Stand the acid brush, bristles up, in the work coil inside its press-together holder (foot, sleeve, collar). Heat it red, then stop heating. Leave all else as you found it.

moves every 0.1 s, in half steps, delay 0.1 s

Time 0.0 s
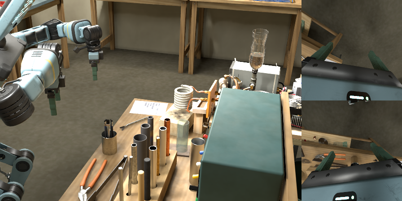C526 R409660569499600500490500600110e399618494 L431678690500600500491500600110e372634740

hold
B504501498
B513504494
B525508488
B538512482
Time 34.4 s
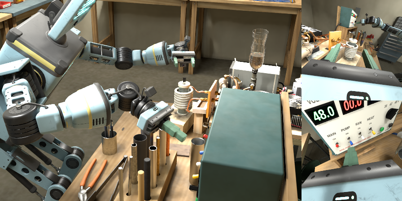C526 R523638479576534445441499419000e409627483 L540652659498500400400500502068e465666719

hold
hold
R508520492
R514542482
R519556476
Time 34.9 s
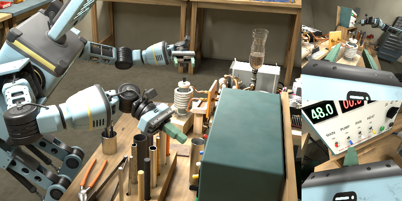C526 R524641478576534444441499419000e409628483 L540652659498500400400500502068e465666719

R522554474501502498500
R532540477
R541522480500500500500
R540508487
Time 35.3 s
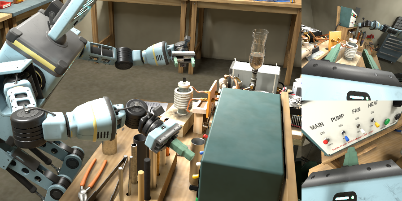C526 R530651473576534444440500420000e412631484 L540652659498500400400500502068e465666719

R530498491
R516480494
R505466498
R500464500e502480501
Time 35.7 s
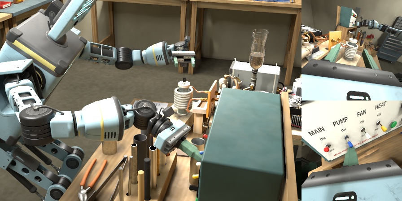C526 R535649471575535444441500420000e418630486 L540652659498500400400500502068e465666719

R501468498
R500494480
R492540462
R484538441
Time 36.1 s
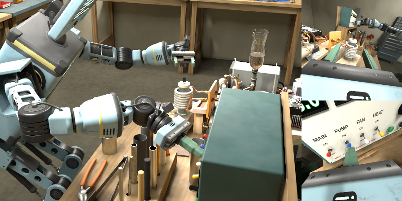C526 R535647469576534444441500420000e417628486 L540652659498500400400500502068e465666719

R479514437
R484486456
R494468482
R499466497
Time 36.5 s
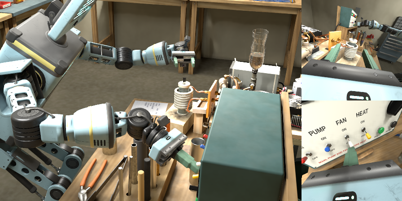C526 R531649458576534444441500419000e413630484 L540652659498500400400500502068e465666719

R501468494
R497504477
R492540462
R484538445
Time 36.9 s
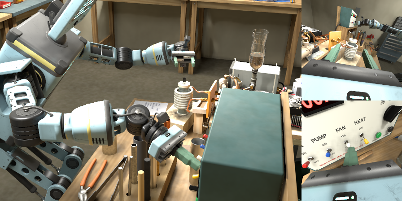C526 R531647455576534444441500420000e412630484 L540652659498500400400500502068e465666719

R482514440
R486486457
R493468482
R499466497
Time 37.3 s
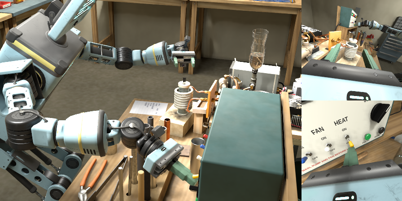C526 R528649445576534444441500420000e409631483 L540652659498500400400500502068e465666719

R502466496
R502484496
R497494501
R476496510
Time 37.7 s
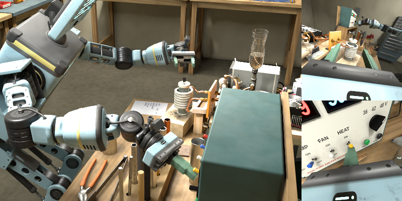C526 R527644445576534444441500420000e409630483 L540652659498500400400500502068e465666719

R455492514
R459470509
R481450503e486482498 Le501500498
R513452495
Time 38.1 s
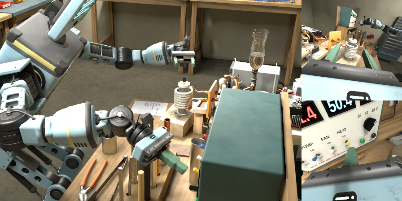C526 R520638446576534444441500420000e402629481 L540652659498500400400500502068e465666719

R533466488
R540486487
R534498491
R518502494
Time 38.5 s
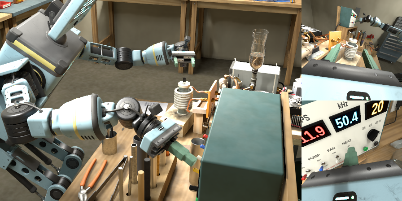C526 R528634444576534444441500420000e410626483 L540652659498500400400500502068e465666719

R505500498
hold
hold
hold
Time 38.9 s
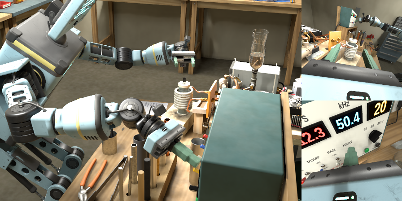C526 R528634444576534444441500420000e411626484 L540652659498500400400500502068e465666719

hold
hold
hold
hold
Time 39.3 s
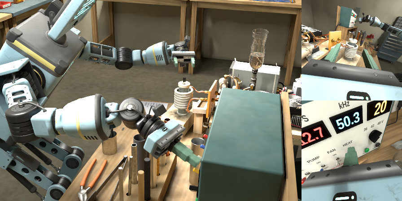C526 R528634444576534444441500420000e411626484 L540652659498500400400500502068e465666719

hold
hold
hold
hold
